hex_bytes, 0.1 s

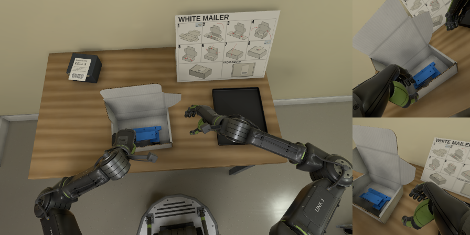R 55 811 284, -51 86 -11, -21 0 98, 55, tips 15 12 124, 21 82 125, 4 82 125, -13 82 122, -28 84 110. L -162 819 200, -1 100 0, 8 0 -100, 26, tips 15 -26 124, 21 -67 125, 4 -67 126, -12 -67 121, -27 -70 109. Base. Camera 938, 0 93 36, 100 0 0

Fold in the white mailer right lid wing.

7B284A7B37FF8D780C6DB8008008008008008008008008008008008008008008008957FC8407F87FF810BA1800800800800800800800800800800800800800800800800800800
